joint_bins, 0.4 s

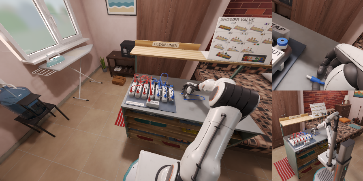R joints 22 40 83 39 39 -64, 778 -142 869, 2 25 -97, 100 1 2, 11, tips 25 43 155, 25 90 157, 9 62 105, -14 57 93, -30 55 84. Torso joints 470. Base. Head 14 43. Camera 23 175 1541, 71 17 -69, 23 -97 0

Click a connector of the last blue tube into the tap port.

128 129 128 129 127 127 21 128 128 128 128 128 128 128 128 128 128 128 128 128 128 128 128 128 128 128 128 128
